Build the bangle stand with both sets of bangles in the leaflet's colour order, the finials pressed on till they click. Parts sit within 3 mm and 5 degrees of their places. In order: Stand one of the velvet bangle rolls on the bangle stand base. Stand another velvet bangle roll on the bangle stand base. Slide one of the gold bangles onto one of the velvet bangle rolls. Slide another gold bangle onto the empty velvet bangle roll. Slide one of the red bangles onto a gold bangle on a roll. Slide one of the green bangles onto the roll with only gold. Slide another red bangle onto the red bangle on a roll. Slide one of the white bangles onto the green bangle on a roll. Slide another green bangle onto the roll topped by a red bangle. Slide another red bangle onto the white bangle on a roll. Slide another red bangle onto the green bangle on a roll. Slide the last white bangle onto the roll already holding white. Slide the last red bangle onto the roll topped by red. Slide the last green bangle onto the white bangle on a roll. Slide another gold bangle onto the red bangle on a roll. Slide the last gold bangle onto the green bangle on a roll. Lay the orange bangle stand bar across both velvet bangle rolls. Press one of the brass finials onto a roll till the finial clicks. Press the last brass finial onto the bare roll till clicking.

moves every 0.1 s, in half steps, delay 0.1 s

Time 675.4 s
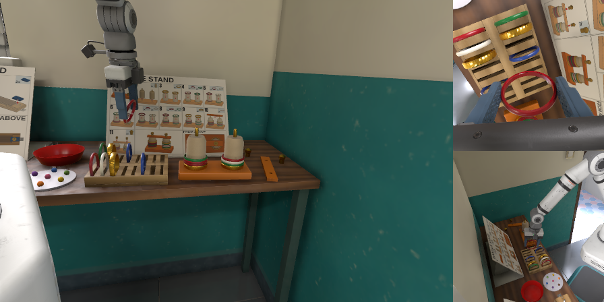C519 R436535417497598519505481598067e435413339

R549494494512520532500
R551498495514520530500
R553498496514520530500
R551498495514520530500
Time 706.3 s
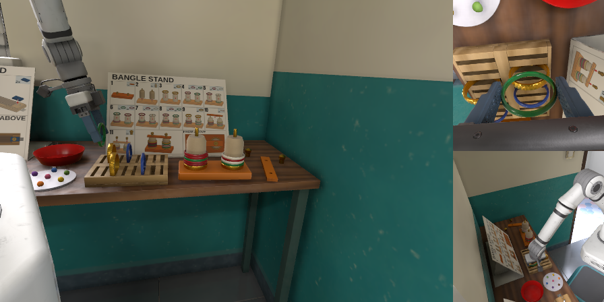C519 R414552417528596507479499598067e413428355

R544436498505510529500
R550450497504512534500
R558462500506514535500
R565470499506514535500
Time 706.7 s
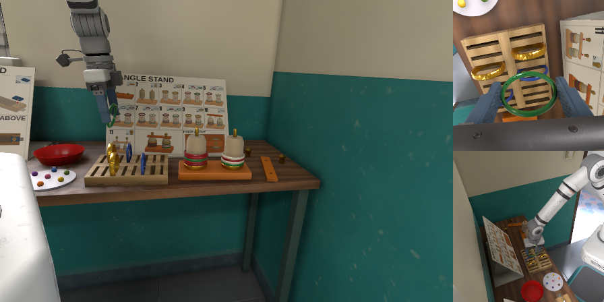C519 R424539417507599508488492599067e425417345

R574476500506512535500
R580482502504512534500
R587490502504512534500
R593496504506512535500
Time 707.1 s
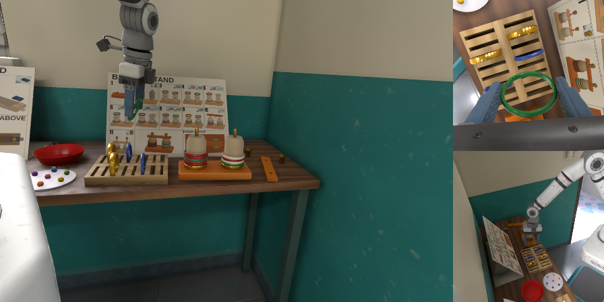C519 R440534417482598513501487599067e439414341

R598498504506514535500
R598498504506514535500
R599498503506512535500
R599498503507512533500
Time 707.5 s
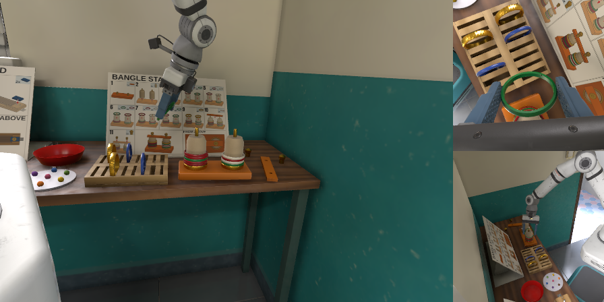C519 R461534418459589520514485598067e455418343

R596498503507512533500
R590500504506514535500
R585502505506514535500
R580504505506512535500
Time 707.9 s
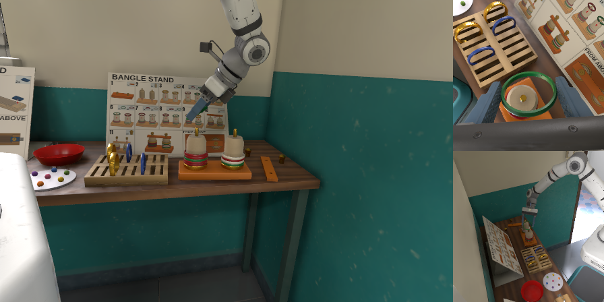C519 R482533419440575528527486595067e473428345

R573504505506512535500
R566506505506514535500
R559506505506514535500
R554508505504512534500
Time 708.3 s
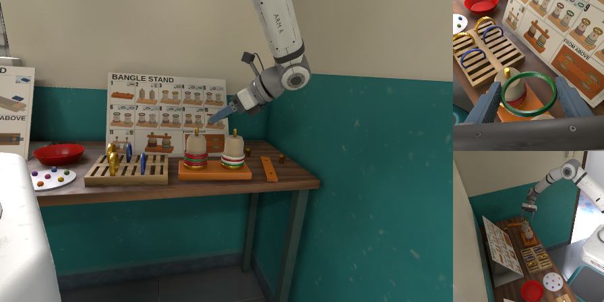C519 R498534420426556537539491592067e489441346

R550510504505512532500
R544510505506512530500
R533506505505510525500
R522506503503506517500
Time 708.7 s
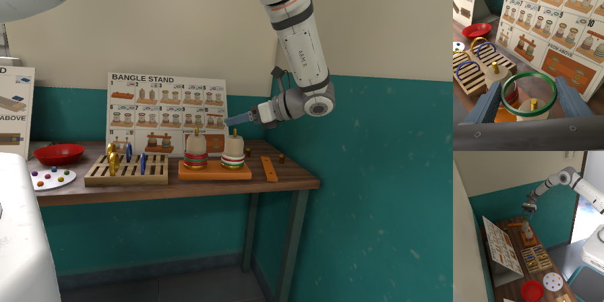C519 R508536421418536546548498588067e500455346

hold
R503500499501502503500
hold
hold
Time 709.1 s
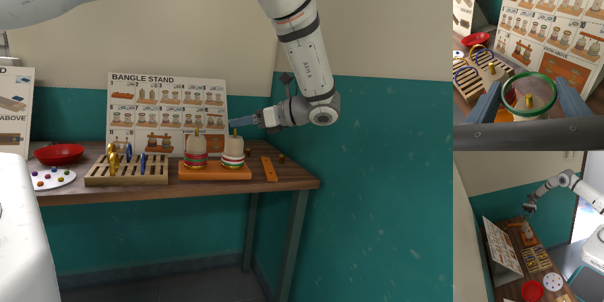C519 R510537421418530548550500586067e503460346

R493518503
R487538506
R487550506
R491554503498502499500
